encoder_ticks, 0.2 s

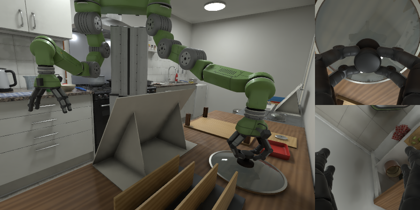R joints 10 -39 71 82 120 148 20, 384 -251 1002, 0 0 -100, 0 100 0, 126, tips 18 -74 147, 18 74 147, -18 74 147, -18 -74 147. L joints 38 40 20 20 151 95 -161, 532 543 899, 0 0 -100, -8 -100 0, 25, tips 18 21 129, 18 -20 129, -18 -18 129, -18 18 129. Torso joints 838. Base. Camera 1047 226 1192, -97 -1 -22, -2 100 4
2165,1599,2851,2976,3412,3732,2271,126,18,-74,147,18,74,147,-18,74,147,-18,-74,147,2475,2503,2273,2275,3771,3131,217,25,18,21,129,18,-20,129,-18,-18,129,-18,18,129,838,0,0,2048

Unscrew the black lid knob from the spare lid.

2165,1600,2851,2976,3412,3732,2271,126,18,-74,147,18,74,147,-18,74,147,-18,-74,147,2474,2515,2232,2310,3768,3139,536,9,18,11,124,18,-1,119,-18,-1,119,-18,0,120,838,0,0,2048
